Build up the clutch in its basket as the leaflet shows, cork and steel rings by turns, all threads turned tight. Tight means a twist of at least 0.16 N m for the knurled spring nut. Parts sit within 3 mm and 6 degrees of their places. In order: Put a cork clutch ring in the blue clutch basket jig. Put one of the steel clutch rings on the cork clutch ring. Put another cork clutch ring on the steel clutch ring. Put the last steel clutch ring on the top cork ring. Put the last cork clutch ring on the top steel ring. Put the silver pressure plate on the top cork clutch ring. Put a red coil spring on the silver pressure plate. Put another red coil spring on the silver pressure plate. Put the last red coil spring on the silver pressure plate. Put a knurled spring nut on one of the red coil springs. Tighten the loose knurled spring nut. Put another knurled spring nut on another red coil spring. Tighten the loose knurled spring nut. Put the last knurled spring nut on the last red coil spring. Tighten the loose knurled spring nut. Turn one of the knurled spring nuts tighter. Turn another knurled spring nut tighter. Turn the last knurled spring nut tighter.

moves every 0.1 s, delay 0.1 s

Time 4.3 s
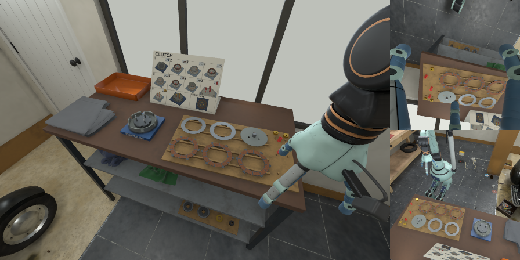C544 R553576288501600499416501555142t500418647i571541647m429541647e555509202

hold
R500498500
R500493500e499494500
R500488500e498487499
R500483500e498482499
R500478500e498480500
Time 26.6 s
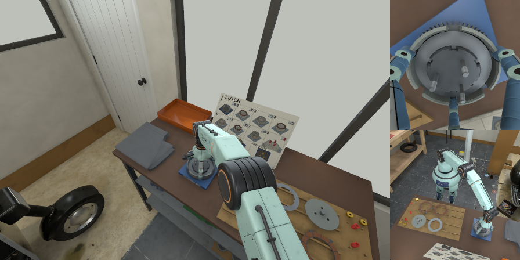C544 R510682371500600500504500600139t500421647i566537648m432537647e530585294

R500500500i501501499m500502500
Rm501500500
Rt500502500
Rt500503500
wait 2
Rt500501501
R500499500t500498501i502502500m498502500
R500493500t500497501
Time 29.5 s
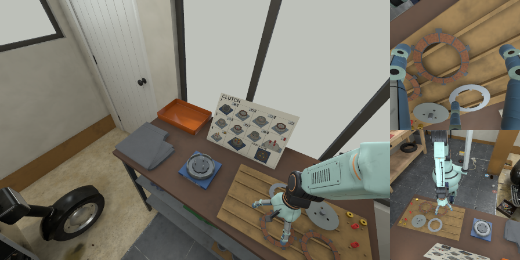C544 R584675302500600500499500600142t500417647i571541646m429541647e573535266

R511513491
R505507495
hold
R500500500
hold
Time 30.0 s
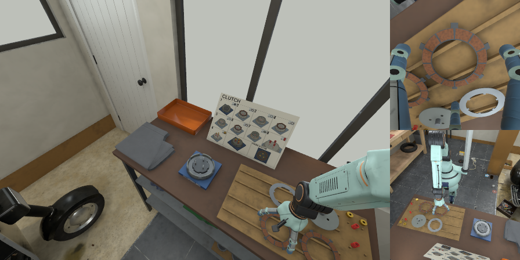C544 R587679300500600499499501600142t500417647i571541646m429541647e576537267

R500502500
R499509499500499500500
R498517499
R498518499
R500514500
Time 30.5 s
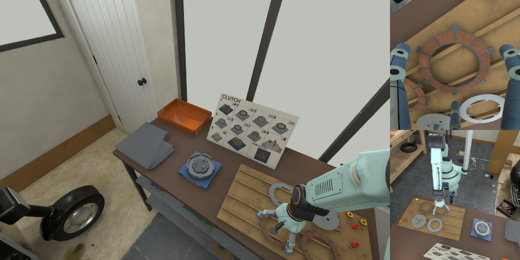C544 R586685299500600499498501600142t500417647i571541646m429541647e577541270

R500511500
R500508500
hold
R500501500
Rt500506499i494496500m505496500
Rt500509500i497498501m503497501
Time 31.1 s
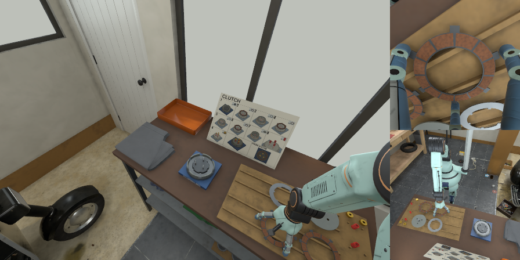C544 R586688299500600499498501600142t500418647i570541646m430541647e577543273

Rt500506502i492495503m507495503
Rt500510504i484490506m516491506
Rt500514505i478486506m522487506
Ri479488505m521488505
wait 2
R500494500m520489505
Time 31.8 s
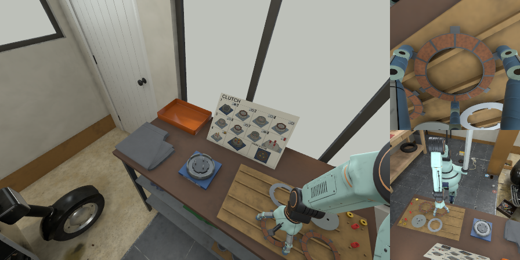C544 R586688299500600499498501600140t500421648i567539648m433539648e577543273

R500485500
R497475503
R491468508
R480469519
R469473530500501501500
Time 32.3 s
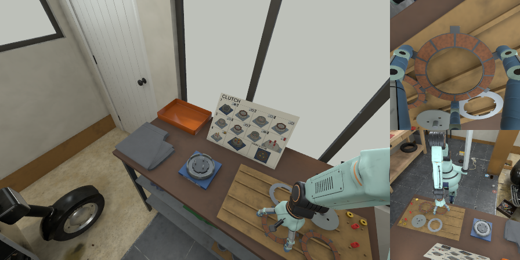C544 R583676302500600500498500600140t500421648i567539648m433539648e571534266

R461482537
R458489540500501500500
R457492541500501500500
R455493542501501501500
R456495541501501501500
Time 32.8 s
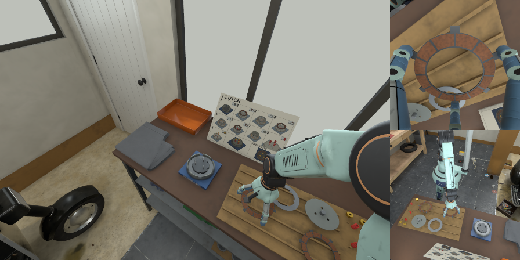C544 R561668323501600499500501600140t500421648i567539648m433539648e557537272

R457496541500501501500
R457497541500501501500
R457498541
R457499540501501500500
R456500541
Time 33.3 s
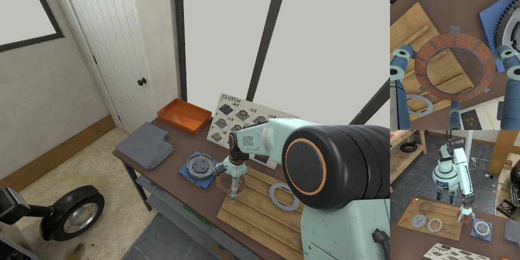C544 R537666345500600499502501600140t500421648i567539648m433539648e544549281

R456502541501501501500
R460503539501501501500
R464504534
R471504527
R479503520
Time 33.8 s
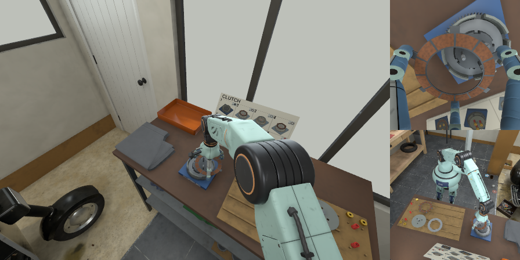C544 R515668365500600499504501600140t500421648i567539648m433539648e533570290

R487502513
R494501507
hold
Rt500515504i480489505m520490505
hold
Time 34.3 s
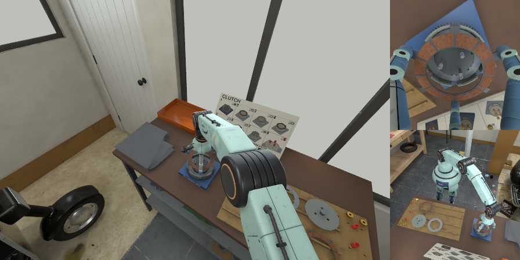C544 R510668371500600500504500600140t500421648i567539648m433539648e531575292

R500501500
R500508500
R500516500
R501520500
R501520500
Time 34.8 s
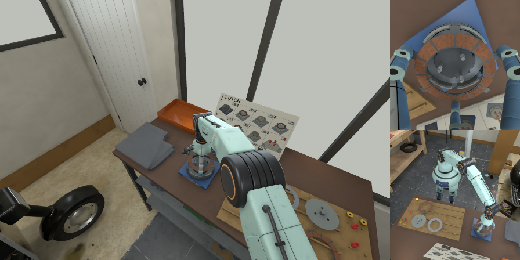C544 R510673371500600500504500600140t500422648i567539648m433540648e530579293

R500516499
R500512499
R500508500
R500508500
R500508500
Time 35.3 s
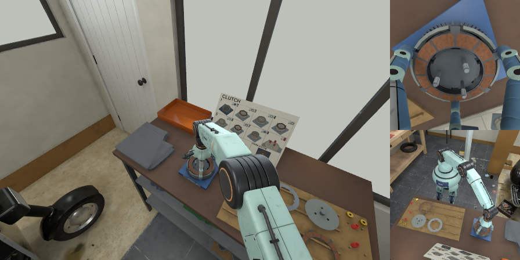C544 R510680370500600500504500600140t500422648i567539648m433540648e530583294

R500507500
R500504500
hold
hold
R500500501500500500500t500511503i484492504m515492504
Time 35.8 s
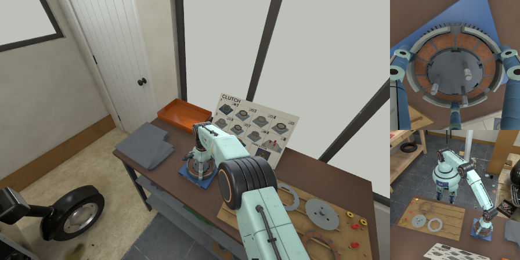C544 R510683370500600500504500600140t500422648i567539648m433540648e530584294

Rt500504501i495497502m505497502
Rt500499500i501501500m499501500
hold
hold
hold
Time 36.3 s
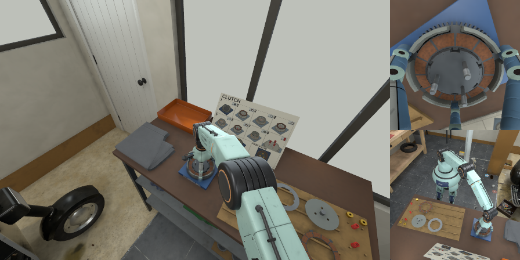C544 R510683371500600500504500600142t500419648i569541647m431541647e530584294

R500493500
R500484500t500502501i499499501m501499501
R500472500
R503465498t500502499i498498499m502498499
R518467492t500501500i497498501m503498501
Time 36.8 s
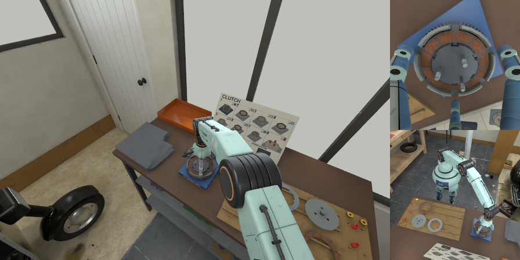C544 R511672370500600500504500600140t500422648i568539648m433539648e531576292

R536478486t500501498i500499498m500499498
R549489481499499500500t500503500i495497501m504497501
R555499478t500500499i501500499m499500499
R558502477500499500500i502501499m498501499
R557502477500499499500
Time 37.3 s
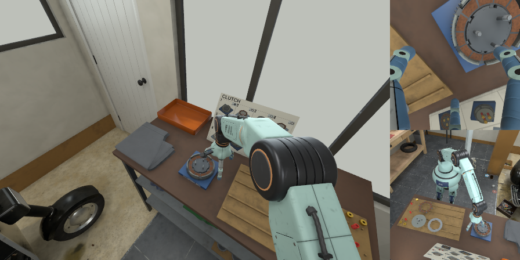C544 R536667360499600500503500600136t500423647i566538647m434538648e545558287

R559502476499499499500
R558502477
R557502477500499499500
R558503476500499499500
R557503477
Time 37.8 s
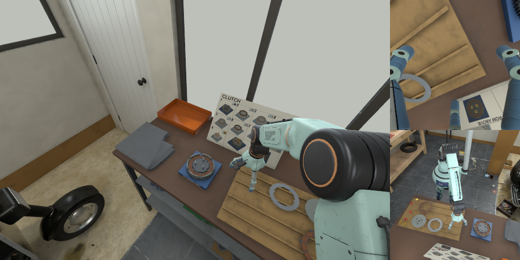C544 R569668347500600500501500600139t500423647i567539647m433539647e562549281

R558503477499499499500
R556506478
R555510478500499499500
R546514481
R536518485
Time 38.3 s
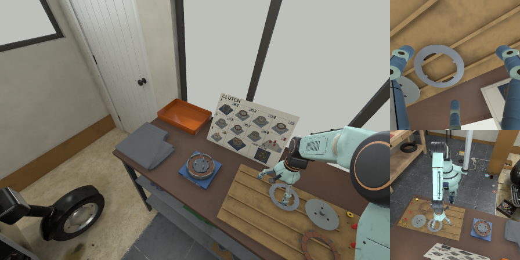C544 R599672335500600500499500600139t500423647i567539647m433539647e578549277

R523517490
R514512495
R507507497
hold
hold
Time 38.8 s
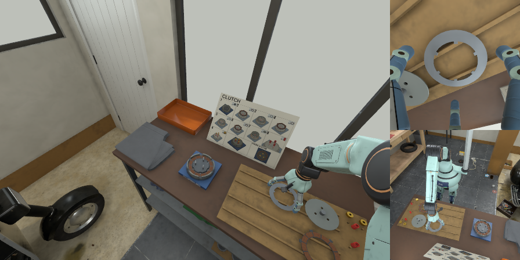C544 R606678332501600500499500600139t500423647i567539647m433539647e583552277

hold
R499510501
R499520502500499501500
R500520502
R501515501
R500511500
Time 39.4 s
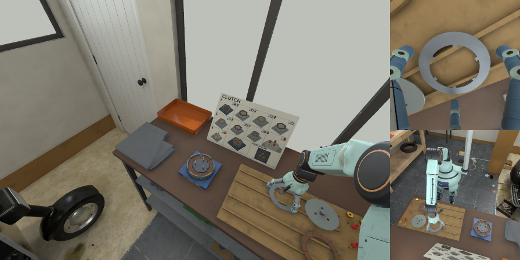C544 R606685333500600500498500600139t500423647i567539647m433539647e584558280

R500507500
hold
R500501500
Rt500507500i495497500m505497500
Rt500513500i489494500m510494500
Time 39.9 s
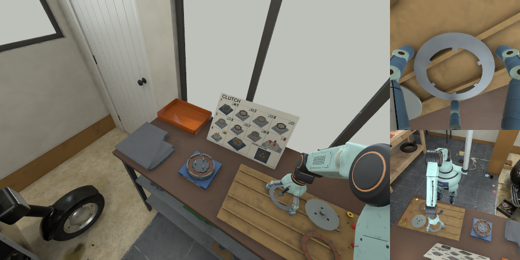C544 R606688333500600500498500600138t500423647i567538647m433538647e584559281

Ri490494500m510495500
Rt500499500i499500500m501500500
Rt500501502i493496503m507496503
Rt500507502i487492503m513492503
Rt500510502i485491503m515491503
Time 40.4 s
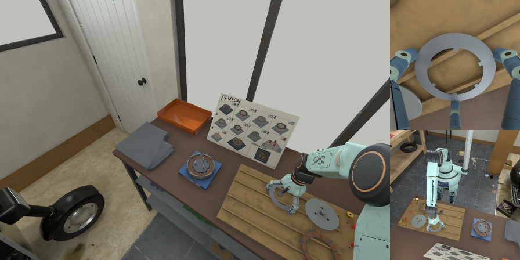C544 R606688333500600500498500600126t500429647i561535647m438535647e584559281

hold
hold
R500494500
R499485500
R496475501
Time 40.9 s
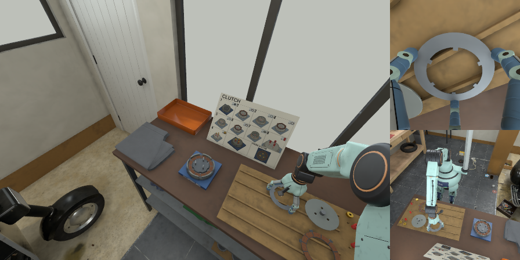C544 R606685333500600500498500600124t500429648i560534647m439534647e584557280

R490468504
R476468510500501500500
R461473516
R451481520499501500500
R447488521
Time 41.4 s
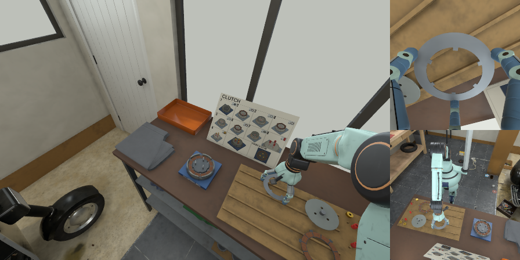C544 R590670339501600500499500600124t500429648i560534647m439534647e573548278

R444492522500501501500
R445493522500501501500
R444495523500501501500
R445496522500501501500
R446497522500501501500i487491502m513492502
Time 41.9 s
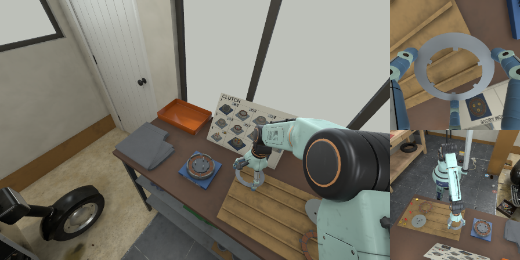C544 R559667351500600499501501600124t500429648i560534647m439534648e557551283

R446498522
R444499522501501500500
R445500522501502500500
R447502522
R449503521
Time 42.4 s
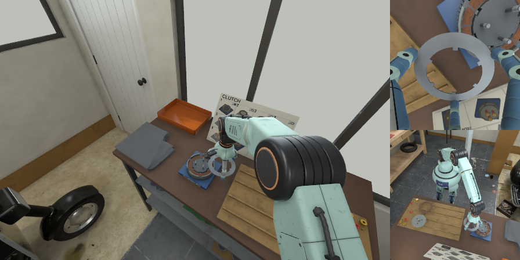C544 R529666363501600499504501600124t500429648i561534647m439534648e541562289

R455503518500500501500
R463503514
R475503510
R484502507
R492501503
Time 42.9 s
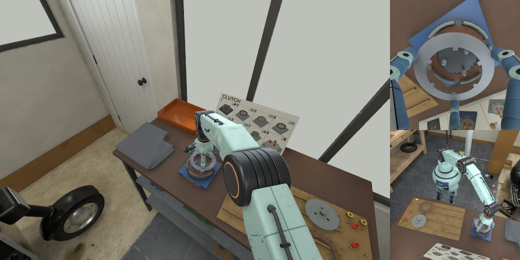C544 R511668370500600499504501600124t500429648i561534647m439534648e531575292

hold
Ri487492502m512491502
hold
R500501500
R500509501
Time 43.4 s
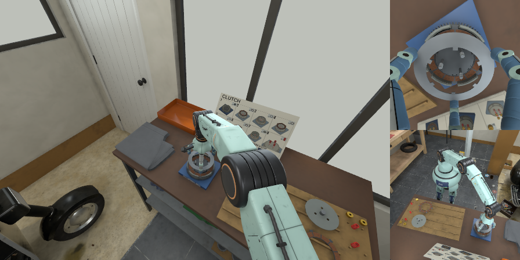C544 R510668371500600499504501600124t500428648i560534647m439533647e531576292

R500517500500499500500
R501520500
R501519500
R500516500
R500512500
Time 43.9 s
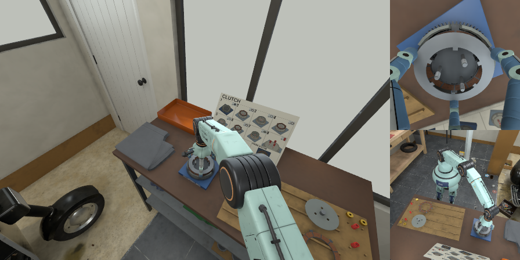C544 R510678371500600499503501600124t500428648i560534647m439533647e530582294

R500508500t500511502i488491502m513493502
R500506500
hold
R501502500501499500500
hold
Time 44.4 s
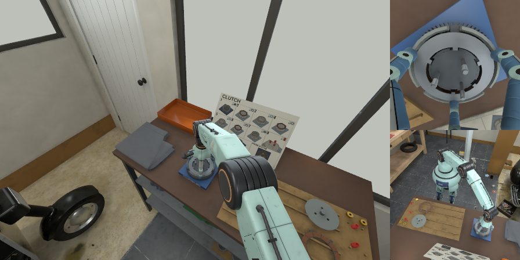C544 R510681371500600500504500600124t500428648i560534647m439533647e530583294

hold
Rt500508502i492493502m510495502
Rt500503501i497498501m503498501
Rt500499500i501501500m499501500
Rt500497500i503502500m497502500
Rt500495500i504502500m496503500
Rt500493499i507504500m494505500
Rt500492498i507505499m493506499
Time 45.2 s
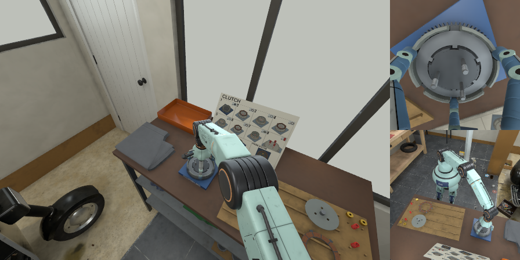C544 R510681371500600500504500600136t500423648i566537648m433537647e530583294

Ri503503499m496504499
Rm501501499
Rt500501500i499500500
Rt500502501
hold
Rt500501500
R500499500t500498500i503501500m497501501
R500492500
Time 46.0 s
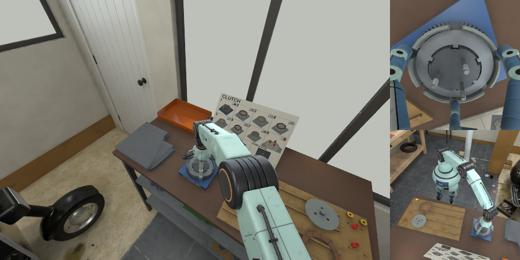C544 R510681371500600500503500600142t500420647i569540647m432540646e530583294

R500483500m498501500
R502471498
R507464494
R523473481
R539488468499499500500
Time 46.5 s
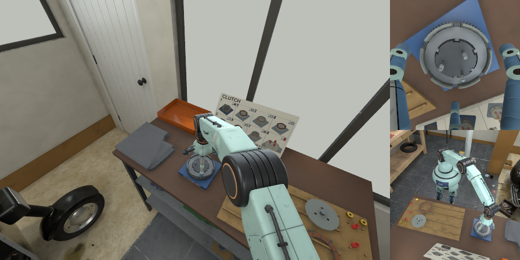C544 R513668369500600501503499600142t500418647i572541647m429541646e534568290

R549496461
R551500458
R550502458
R551502458499500499500
R551502458
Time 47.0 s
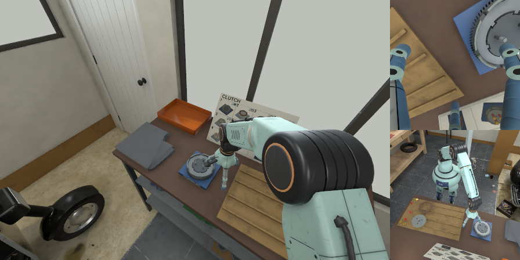C544 R539667347499600500502500600142t500418647i572541647m429541646e549546280

R551502458499499499500
R551502458
R551501458
R551502458
R551502459
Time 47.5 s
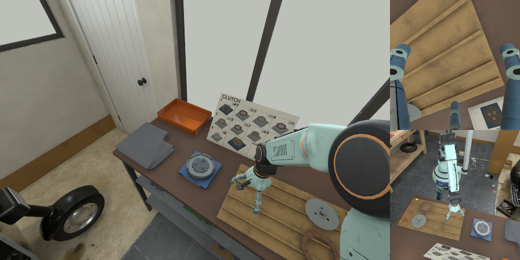C544 R567667324500600500501500600142t500418647i572541647m429541646e564536270

R551502458500499499500
R551502458
R550502459
R551502459499500499500
R550504460
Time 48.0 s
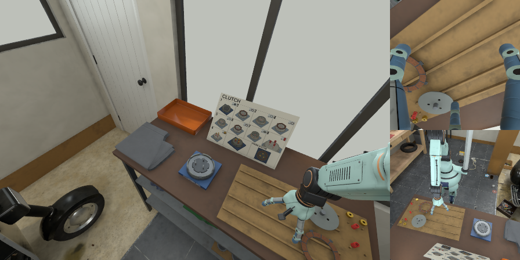C544 R596669301499600500500500600142t500418647i572541647m429541646e579531259

R548508461499499499500
R541514466
R533518474
R523518483
R513514490
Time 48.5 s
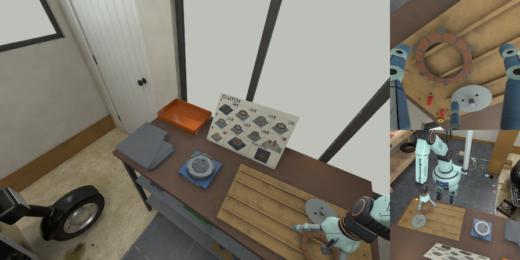C544 R618675283499600500499500600142t500418647i572541647m429541646e594535254

R506507495
R502502499
hold
hold
R498510500
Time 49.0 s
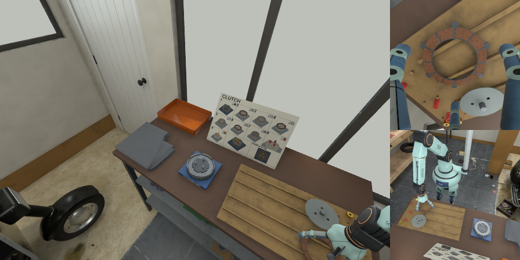C544 R620678281500600500498500600142t500418647i572541647m429541646e595537255

R497520499
R498521499
R499516499
R500511499
R500507500
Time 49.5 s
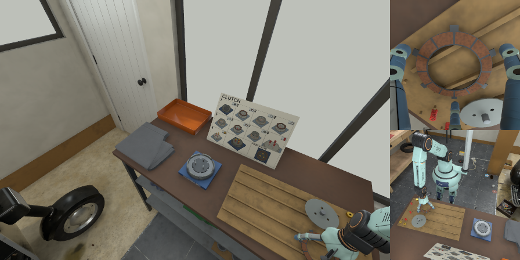C544 R619687280500600499498501600142t500418647i572541647m429541646e599543259

hold
R500501500
Rt500506500i494497500m506497500
Rt500508501i496498501m504498501
Rt500506502i492496503m507496503
Rt500510504i485491506m515491506
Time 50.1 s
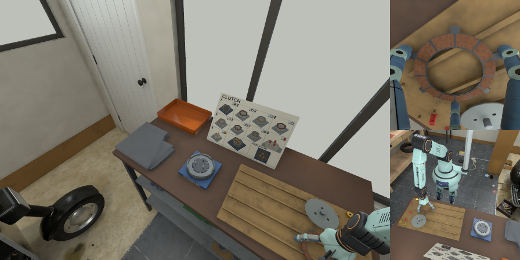C544 R619688280500600500499500600142t500422647i569540647m431540646e599544260

Rt500514504i478487506m522487506
Ri479488505m521487505
Ri480488505m520488505
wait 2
R500493500
R499484501
